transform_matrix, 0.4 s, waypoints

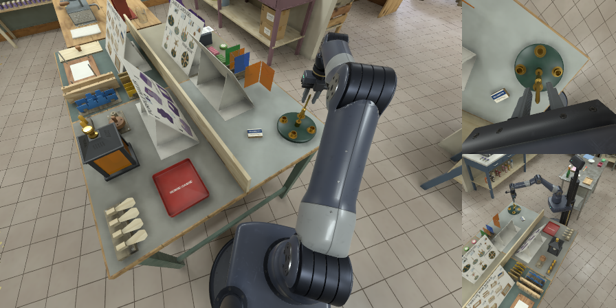R 688 -21 1044, 0 1 -100, 9 -100 -1, 32. Base. Camera 10 168 1590, 53 11 -84, 21 -98 0
matrix: 0.996 0.091 0.002 0.688 0.091 -0.996 0.010 -0.021 0.002 -0.010 -1.000 1.044; gripper: 0.032
base: 0.000 0.000 0.000

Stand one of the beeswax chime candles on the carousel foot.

matrix: 0.996 0.090 0.003 0.674 0.090 -0.996 0.011 -0.017 0.004 -0.010 -1.000 1.108; gripper: 0.040
